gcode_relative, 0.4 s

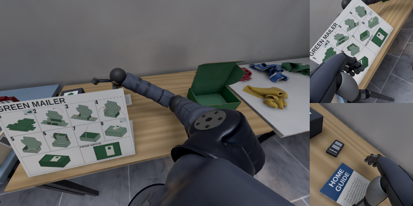R 623 -297 842, 7 9 -99, 87 -48 2, 96, tips 15 -28 114, 21 121 115, 4 120 117, -13 122 112, -28 117 92. L 388 212 955, 3 -6 -100, -40 91 -7, 45, tips 15 -17 124, 21 -77 126, 4 -77 125, -13 -78 122, -27 -80 109. Base. Head -49 46. Camera 103 -60 1306, 46 -52 -72, -75 -66 0

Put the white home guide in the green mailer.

T1 G91 G1 X-2.0 Y0.5 Z-38.3 A0.0 B0.1 C-0.5 S96.0
T1 M100 (thumb) -0.1 -1.3 -2.0
T1 M100 (index) 0.0 -3.1 2.3
T1 M100 (middle) 0.0 -3.9 3.0
T1 M100 (ring) 0.1 -2.0 1.5
T1 M100 (little) 0.7 -3.5 4.0
T2 G91 G1 X0.0 Y0.0 Z0.0 A0.0 B0.0 C0.0 S45.3
